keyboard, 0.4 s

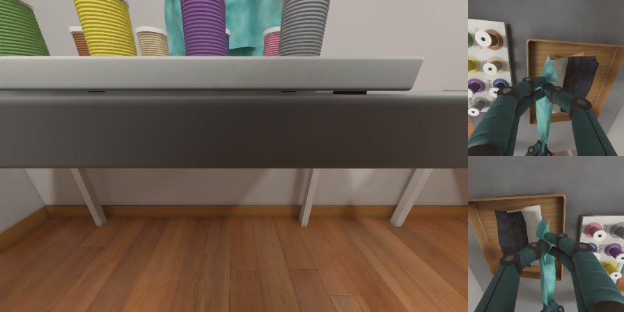R 78 -168 343, 0 99 14, 1 14 -99, 0, tips 0 -5 146, 12 5 147, -12 6 146. L -93 -170 343, 0 99 14, -1 -14 99, 0, tips 0 4 146, 12 -8 146, -12 -8 147. Base. Head 0 23. Camera 3, 0 39 92, 100 0 0

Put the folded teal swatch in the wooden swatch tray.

R> f21 s8 L> f21 s7
